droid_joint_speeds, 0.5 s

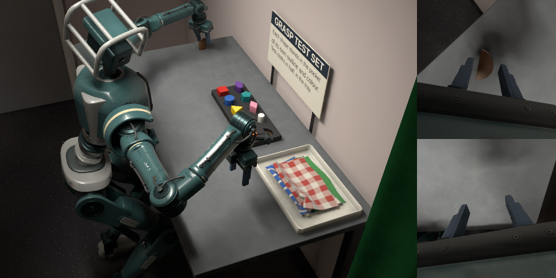R joints 97 88 -72 110 101 -113 15, 336 -438 164, -1 2 -100, 17 -98 -2, 65. L joints 83 55 -72 44 71 -82 26, 572 593 49, 21 17 -96, 62 -78 0, 45. Torso joints 264. Base. Camera -114 -1416 1247, 25 71 -66, 94 -33 0

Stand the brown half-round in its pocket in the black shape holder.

[0.00, 0.00, 0.00, 0.00, 0.00, 0.00, 0.00, 0.41, -0.04, -0.02, 0.01, -0.03, 0.00, 0.04, -0.01, 0.95, 0.000, 0.000, 0.000, 0.000]
